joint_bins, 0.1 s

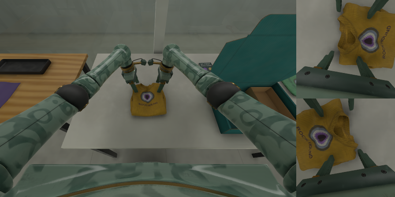R joints 64 3 -51 44 90 -106 -28, 568 -63 33, -12 23 -97, 99 3 -12, 74. L joints 62 4 -47 46 89 -108 -28, 566 70 33, -12 -25 -96, -99 2 12, 70. Torso joints 342. Base. Head 0 57. Camera 134 0 564, 54 0 -84, 0 -100 0

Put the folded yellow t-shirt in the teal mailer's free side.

128 128 128 128 128 128 128 171 128 128 128 128 128 128 128 163 128 128 128 128 128 128
